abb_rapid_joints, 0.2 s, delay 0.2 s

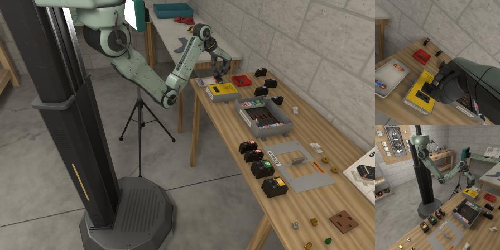R joints -47 30 113 -19 -109 18, 517 396 156, 0 -1 -100, 96 29 0, 8, tips 20 43 148, 31 70 150, 8 70 150, -14 51 68. Torso joints 615. Base. Camera 341 -741 735, 1 76 -65, 100 2 4
MoveAbsJ [-46.5,29.9,113.1,-18.5,-108.9,18.0], vmax, fine, tool0;
g_MoveTo 8.2;
Set_thumb [19.8,43.0,148.4];
Set_index [31.3,70.3,149.9];
Set_middle [8.3,70.2,149.9];
Set_ring [-13.5,51.4,67.8];
Set_torso [615.2];
Set_base [0.0,0.0,0.0];

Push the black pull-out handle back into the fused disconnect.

MoveAbsJ [-46.5,29.2,113.2,-18.3,-108.0,18.5], vmax, fine, tool0;
g_MoveTo 0.0;
Set_thumb [22.7,67.8,138.8];
Set_index [29.1,58.6,145.8];
Set_middle [7.3,57.4,144.0];
Set_ring [-13.5,50.6,68.3];
